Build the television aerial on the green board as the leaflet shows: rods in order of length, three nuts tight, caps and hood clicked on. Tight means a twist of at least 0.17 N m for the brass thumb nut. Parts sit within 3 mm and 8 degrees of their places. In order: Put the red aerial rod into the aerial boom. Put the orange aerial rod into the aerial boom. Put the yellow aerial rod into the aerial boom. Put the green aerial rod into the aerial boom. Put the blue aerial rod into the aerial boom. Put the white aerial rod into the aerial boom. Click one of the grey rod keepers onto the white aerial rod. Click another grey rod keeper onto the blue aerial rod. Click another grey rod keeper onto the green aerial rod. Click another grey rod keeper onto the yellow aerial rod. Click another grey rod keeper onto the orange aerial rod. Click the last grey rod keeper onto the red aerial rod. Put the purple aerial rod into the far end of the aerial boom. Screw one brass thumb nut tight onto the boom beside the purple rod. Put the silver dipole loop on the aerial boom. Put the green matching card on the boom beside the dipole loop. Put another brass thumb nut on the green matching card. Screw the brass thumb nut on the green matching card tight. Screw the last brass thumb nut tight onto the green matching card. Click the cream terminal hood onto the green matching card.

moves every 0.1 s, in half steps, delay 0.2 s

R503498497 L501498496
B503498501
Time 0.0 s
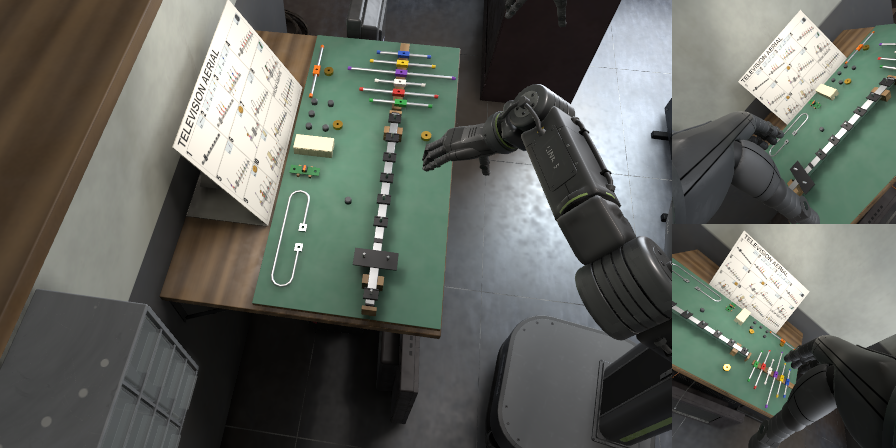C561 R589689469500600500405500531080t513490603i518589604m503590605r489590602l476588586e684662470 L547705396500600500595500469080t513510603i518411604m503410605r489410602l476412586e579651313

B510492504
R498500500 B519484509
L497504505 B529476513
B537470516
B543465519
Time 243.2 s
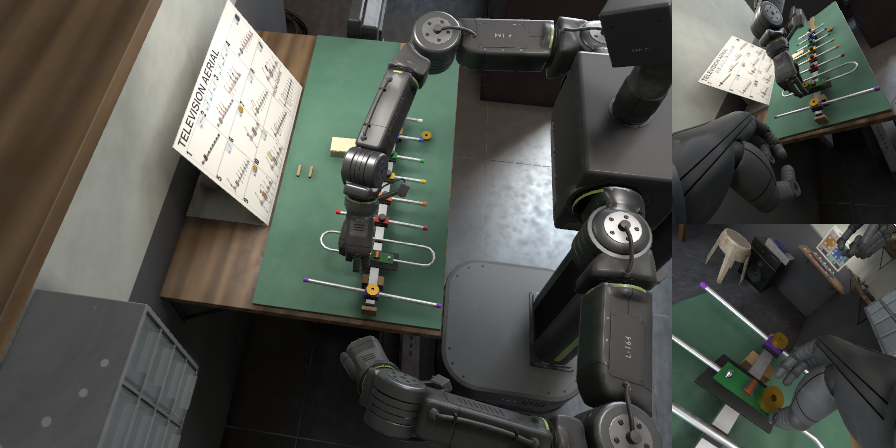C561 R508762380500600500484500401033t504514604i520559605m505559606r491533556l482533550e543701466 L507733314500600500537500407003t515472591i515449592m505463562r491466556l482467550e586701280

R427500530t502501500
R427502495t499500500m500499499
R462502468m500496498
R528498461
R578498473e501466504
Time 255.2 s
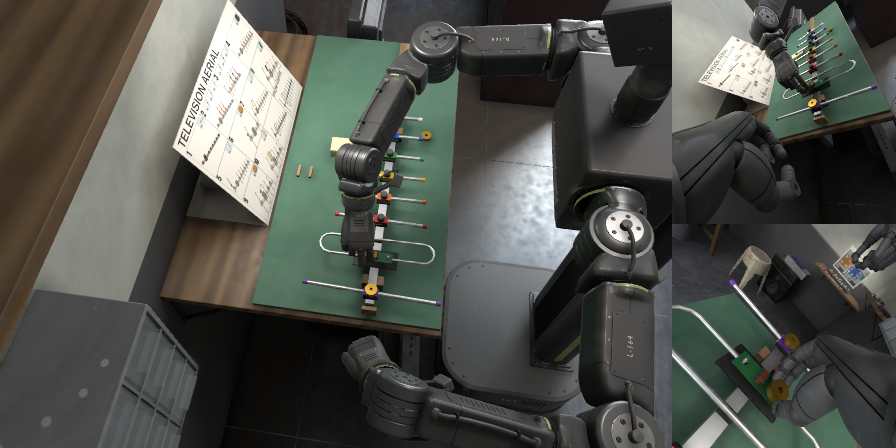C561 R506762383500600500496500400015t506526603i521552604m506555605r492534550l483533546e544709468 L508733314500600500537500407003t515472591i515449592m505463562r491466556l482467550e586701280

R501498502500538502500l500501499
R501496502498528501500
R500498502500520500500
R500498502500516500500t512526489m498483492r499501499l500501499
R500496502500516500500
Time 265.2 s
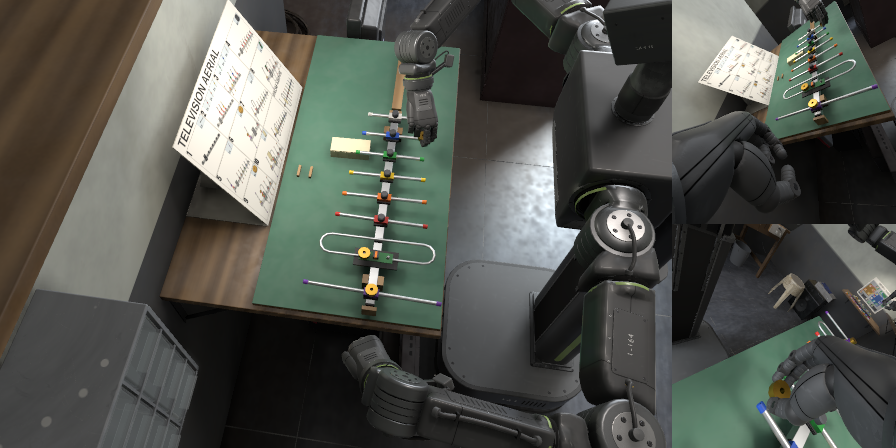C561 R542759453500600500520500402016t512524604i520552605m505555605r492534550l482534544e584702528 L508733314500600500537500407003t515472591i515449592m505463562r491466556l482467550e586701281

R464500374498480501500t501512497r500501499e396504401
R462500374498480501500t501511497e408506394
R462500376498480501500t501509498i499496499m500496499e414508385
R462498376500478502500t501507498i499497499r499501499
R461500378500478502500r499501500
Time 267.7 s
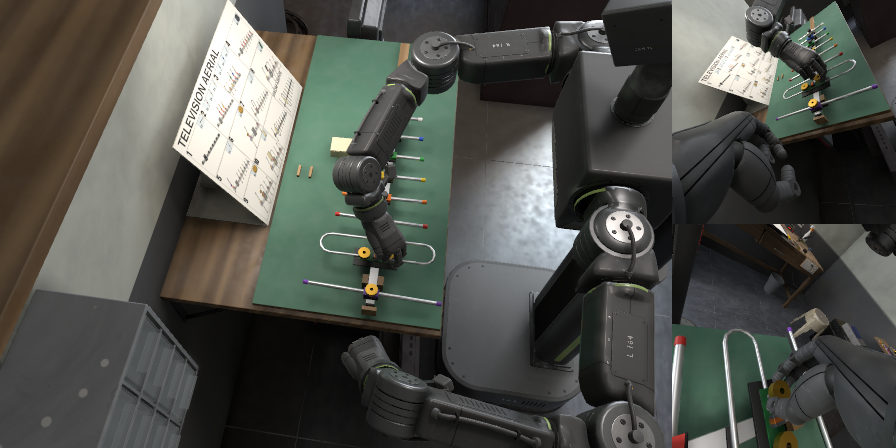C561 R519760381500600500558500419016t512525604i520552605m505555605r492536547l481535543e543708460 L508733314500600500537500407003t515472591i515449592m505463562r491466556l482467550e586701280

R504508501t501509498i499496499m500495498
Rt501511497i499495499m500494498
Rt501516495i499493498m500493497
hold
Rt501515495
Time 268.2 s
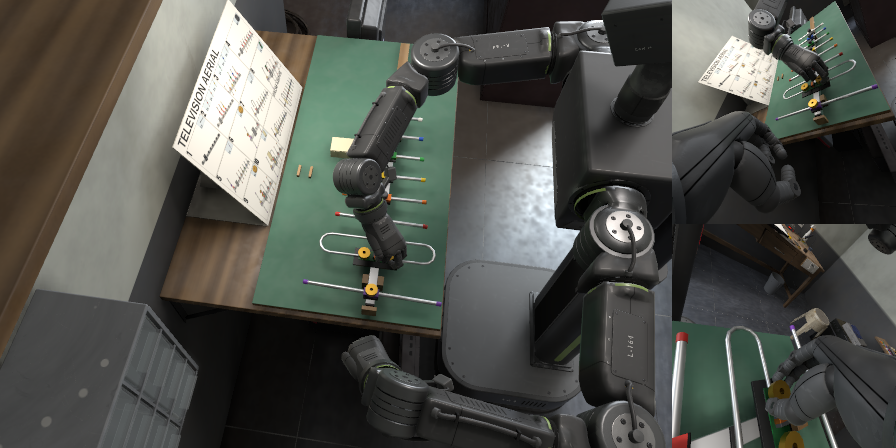C561 R519762381500600500558500419016t513524604i520552605m505554605r492536547l481535543e543709460 L508733314500600500537500407003t515472591i515449592m505463562r491466556l482467550e586701280

hold
Rt501516495m500493497
R502502500500530500500t501523492i498490497m500490496
R500500502502574500500t502525490i498489496m500488495e503492556
R500500502500606500500
R500498502500618500500t502523491m500489495e505428555
R500498500496592499500t501511497i499495498m500494498
R500498498496552499500t500499500i499500500m499500500
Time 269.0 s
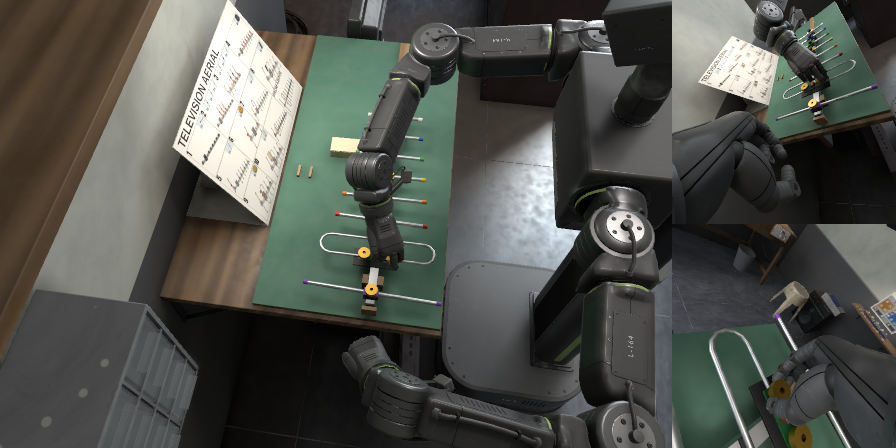C561 R519762381499600501525501403015t513525604i520552605m505554605r492536547l481535543e543707468 L508733314500600500537500407003t515472591i515449592m505463562r491466556l482467550e586701280

R500498498t500499500i500501500m499501500
Rt500499500i500502500m500502500
R486498497t500499500i500502500m500502500
R465498490t500498500i500503500m500503500
R488498483i500503500
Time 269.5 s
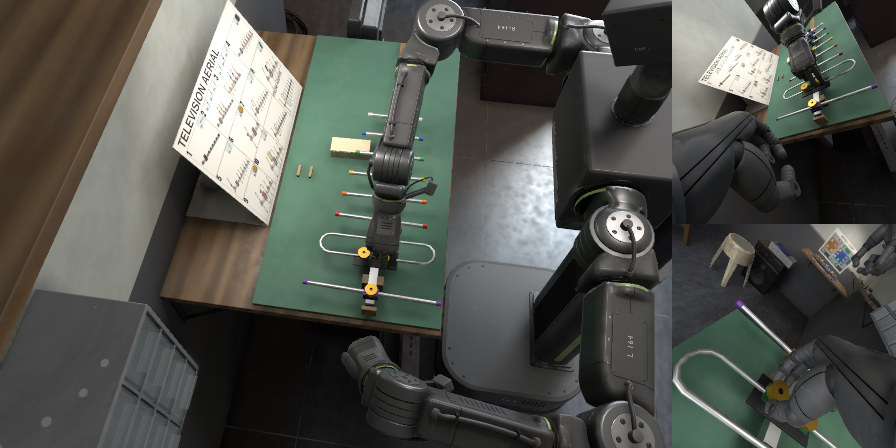C561 R519762380500600500484500401020t513521604i520553605m505555605r492536547l481535543e544697471 L508733314500600500537500407003t515472591i515449592m505463562r491466556l482467550e586701280

R544500480t498501499
R572500499i500503500r500500501l500500501e504464509
R563498527t504504499
R509496541t507508500
R444498538t503503500m500501500r500500501l500500501
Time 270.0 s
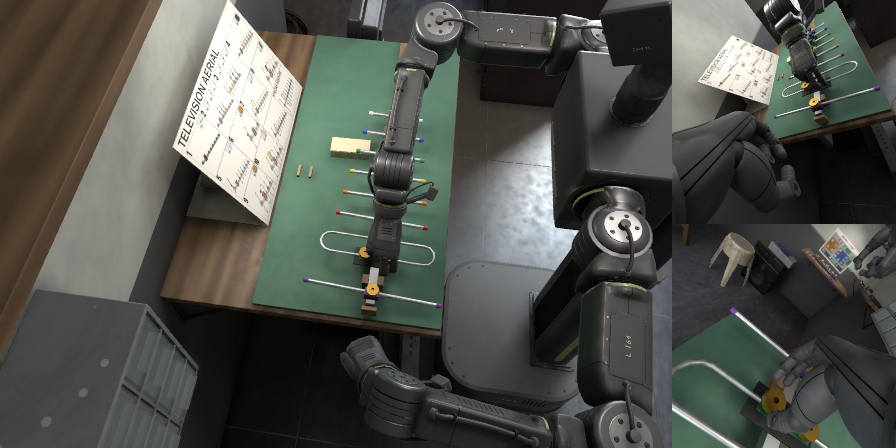C561 R521762378500600500484500401032t507513604i520557605m505558605r492536547l481535543e544696469 L507733314500600500537500407003t515472591i515449592m505463562r491466556l482467550e586701280

R423500512t501500500r500497503l501498503
R441504480r500497503
R501502463r500498503e494496457
R564498464t499500501l500500502
R584496493r500500502l500500502
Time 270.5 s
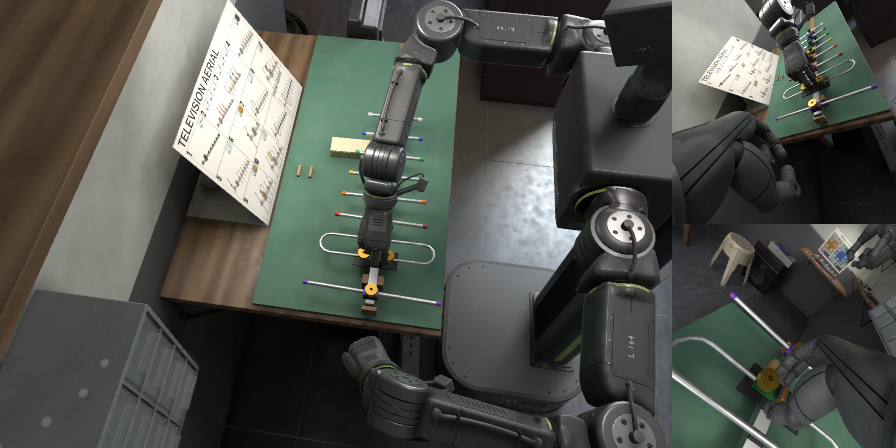C561 R514762381501600500484500401027t513520604i520560605m505560605r492534551l482533546e544700471 L508733314500600500537500407003t515472591i515449592m505463562r491466556l482467550e586701280

R563496527t504503500
R506498543t507507500l500500501
R441500539t502502500r500500501l500500501
R422502510r500500502
R442502478l501500501e493524461
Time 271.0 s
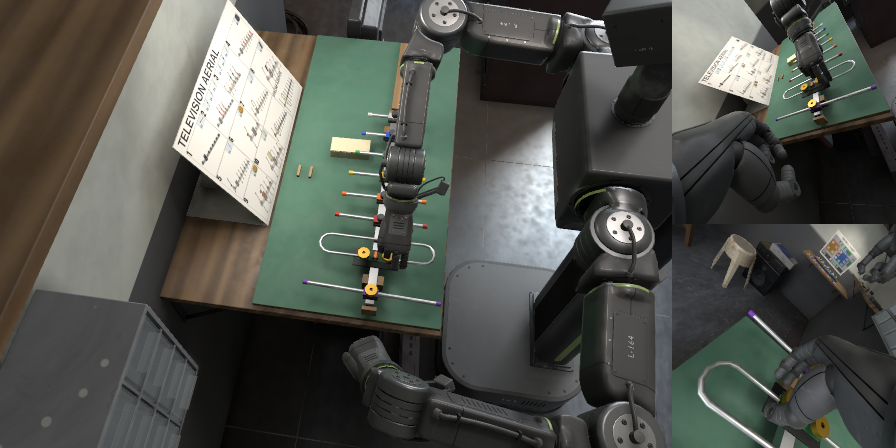C561 R524762381500600500484500401027t512519604i520559605m505559605r492533553l482533548e544694473 L508733314500600500537500407003t515472591i515449592m505463562r491466556l482467550e586701280

R501500463m500498500e494494457
R564498464
R584498493
R563498527
R504498542t506507499
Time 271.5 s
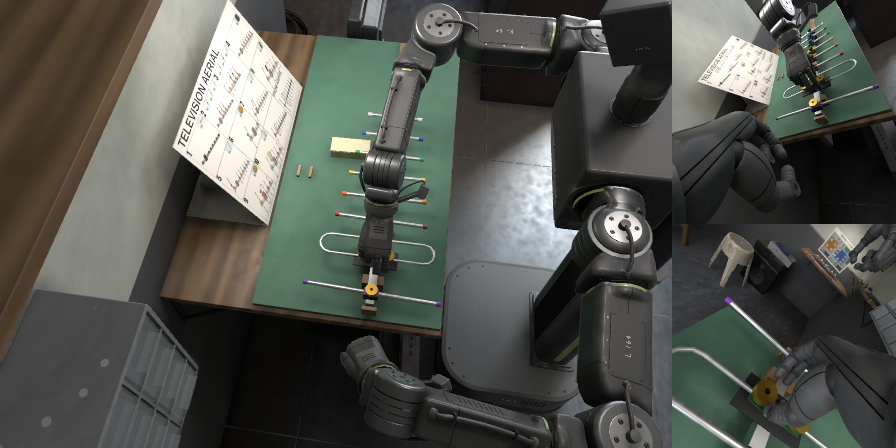C561 R517762378500600500484500401029t509517605i520559605m505559605r492533555l482533550e543697468 L507733314500600500537500407003t515472591i515449592m505463562r491466556l482467550e586701280

R442498537t501502499
R423500511e495538488
R441502480t500499500e493522461
R499500463e494498457
R564498464e499472477
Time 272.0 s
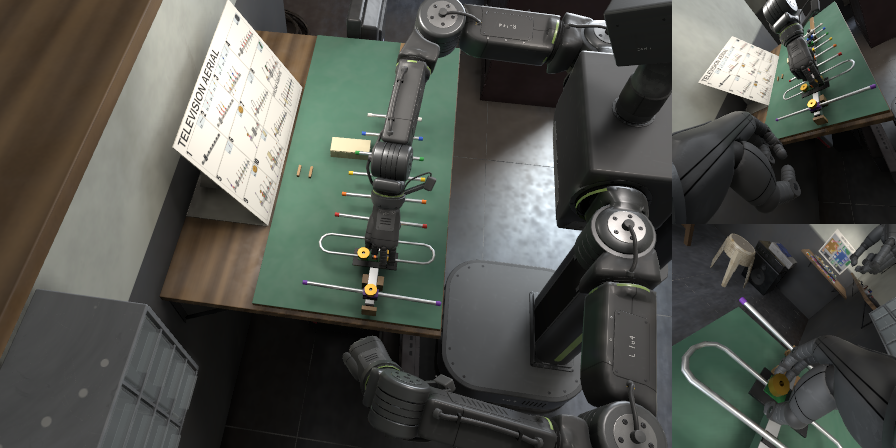C561 R517762382500600500484500401029t513520604i521563606m505561606r492533555l483533550e544698473 L508733314500600500537500407003t515472591i515449592m505463562r491466556l482467550e586701280

R584496493e503462503
R563498527t504503500e508468529
R504498542t506507500
R442500537t501502500
R422500510
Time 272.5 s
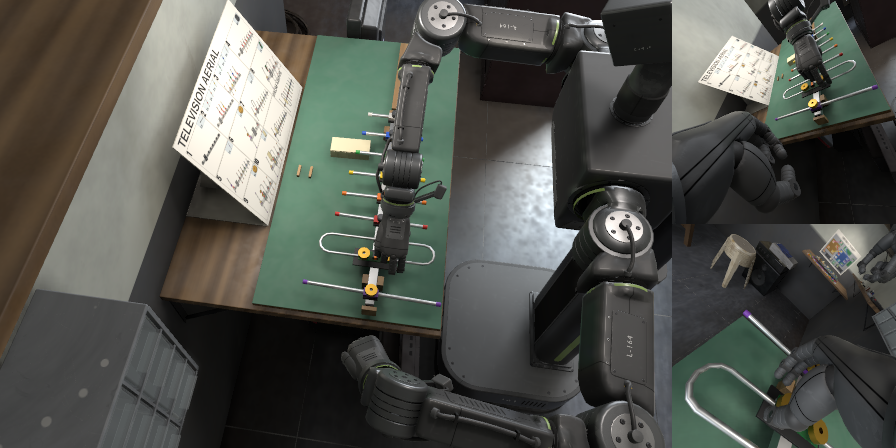C561 R524762379500600500484500401029t512517604i520559605m505559605r492533555l483533550e544693470 L508733314500600500537500407003t515472591i515449592m505463562r491466556l482467550e586701280

R441502480
R500500465
R564498464e500466475
R584498493e504452499
R564498526
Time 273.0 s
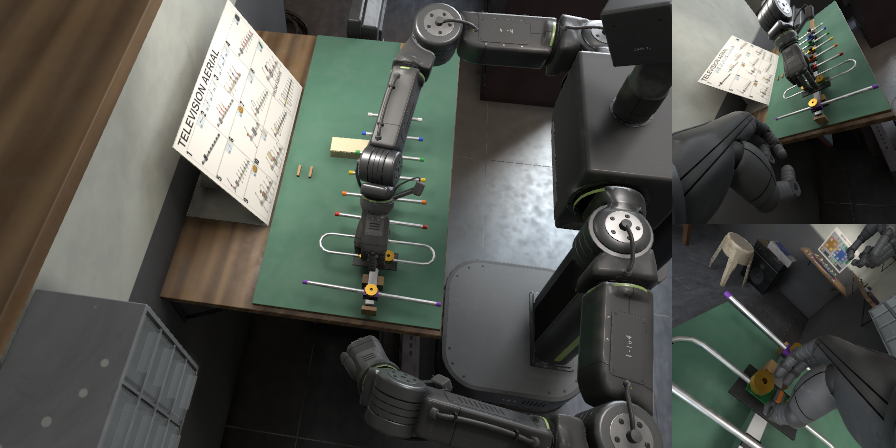C561 R514762379501600500484500401027t513519604i520559605m505559605r492533555l483533550e543698469 L507733314500600500537500407003t515472591i515449592m505463562r491466556l482467550e586701280

R504498542t506507500
R440498537t501502500
R421500512
R441502480
R501502463e494498457
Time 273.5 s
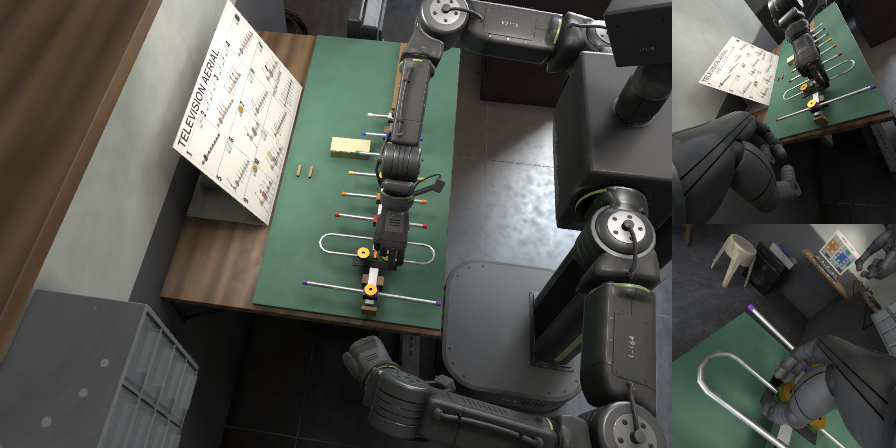C561 R521762382500600500484500401029t513520604i520559605m506563606r492533555l483533550e544694473 L508733314500600500537500407003t515472591i515449592m505463562r491466556l482467550e586701280

R564498464
R584496493
R563498527
R504498542t506507500
R440500537t502502500
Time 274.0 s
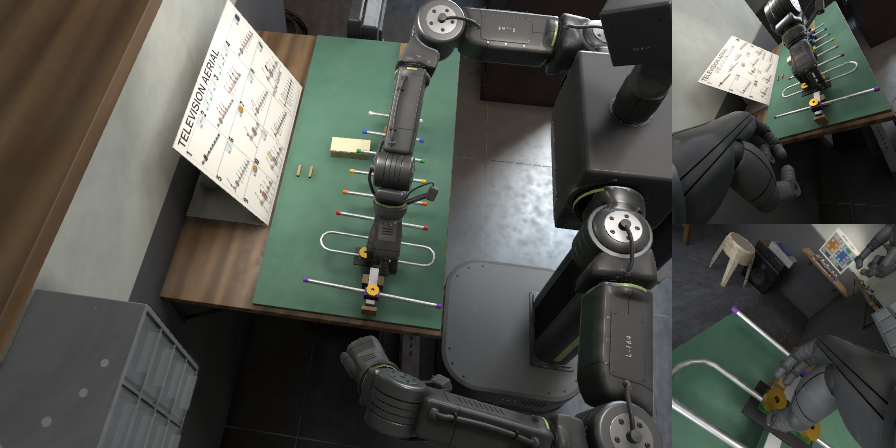C561 R521762378500600500484500401033t508514605i520559605m505559605r492533555l483533550e544693468 L507733314500600500537500407003t515472591i515449592m505463562r491466556l482467550e586701280

R422500510e494542490
R441502480e492528463
R501500463t500499500e495494460
R564498464
R584496493
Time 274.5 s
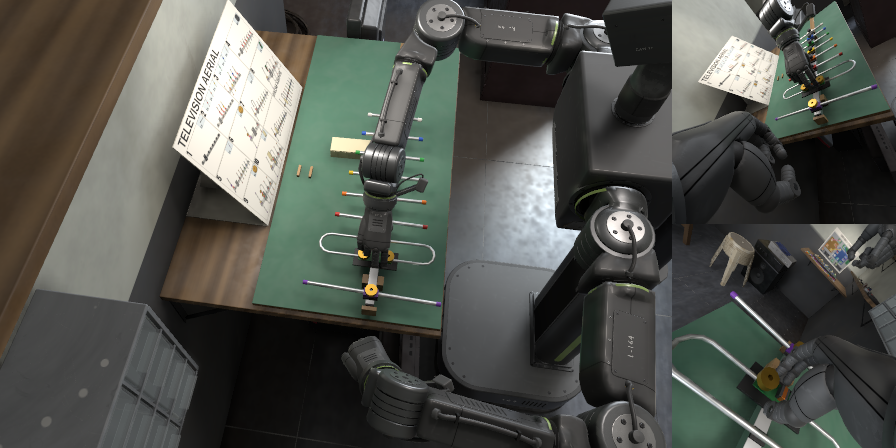C561 R514762381501600500484500401027t513520605i520560605m505560606r492533555l483533550e544697470 L508733314500600500537500407003t515472591i515449592m505463562r491466556l482467550e586701280

R563498527
R504498542t505507500
R440500537t501502500
R437500516
R479502493e496510483
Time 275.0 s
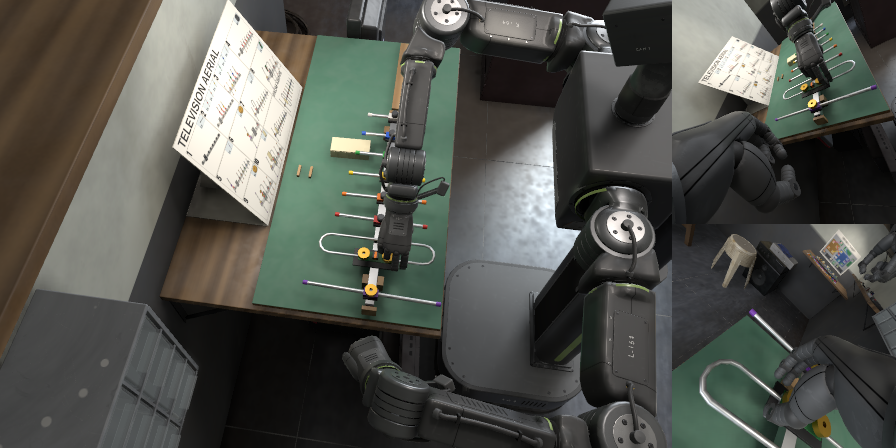C561 R524762381500600500484500401028t513519605i520559605m505559605r492533555l483533550e545691471 L508733314500600500537500407003t515472591i515449592m505463562r491466556l482467550e586701280

R514500483
R522498487i499496500
Ri500499500
hold
hold
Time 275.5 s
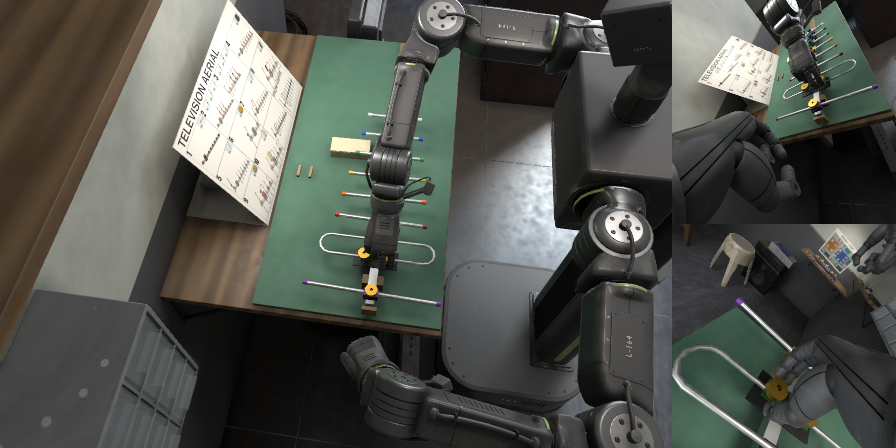C561 R519762380500600500484500401027t513519605i520559605m505559605r492533555l483533550e544694470 L508733314500600500537500407003t515472591i515449592m505463562r491466556l482467550e586701280

R498498500
R478498491
R467496484
R509498481
R561498486e502466490
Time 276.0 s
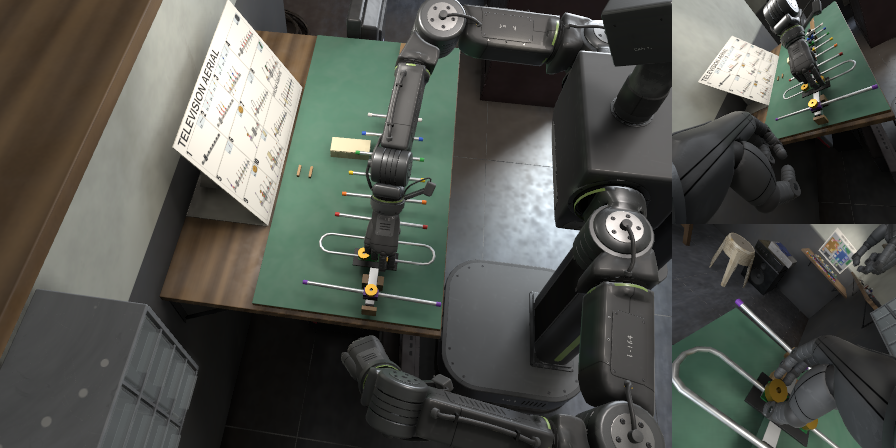C561 R517762380500600500484500401027t513519605i520559605m505559605r492533555l483533550e544695469 L508733314500600500537500407003t515472591i515449592m505463562r491466556l482467550e586701280

R571500511e507456514
R545498533t507506500
R480498542
R429500530t501502500
R427502497
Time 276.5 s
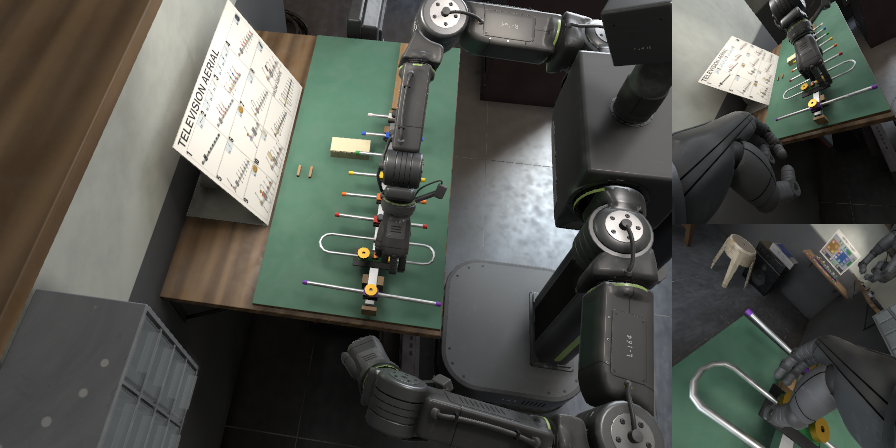C561 R524762380500600500484500401028t512518605i520559605m505559605r492533555l483533550e544690469 L508733314500600500537500407003t515472591i515449592m505463562r491466556l482467550e586701280

R462502470t499500500
R528498461e497482462
R579496472e503452480
R579496506e507452512
R547498534t508504500e507476530
